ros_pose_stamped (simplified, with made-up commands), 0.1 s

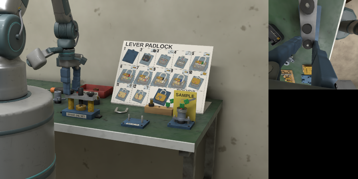R 474 132 99, 0 0 -100, -100 5 0, 35. Base. Camera -743 -943 518, 82 51 -25, 53 -85 1
pose: {position: {x: 0.4737, y: 0.1322, z: 0.0992}, orientation: {x: 0.689, y: -0.725, z: 0.000, w: 0.001}}
gripper: {position: 0.0353}
base: {forward: 0.0000, left: 0.0000, turn_left: 0.000}

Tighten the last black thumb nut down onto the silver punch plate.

pose: {position: {x: 0.4753, y: 0.1233, z: 0.0991}, orientation: {x: 0.860, y: -0.511, z: 0.000, w: 0.001}}
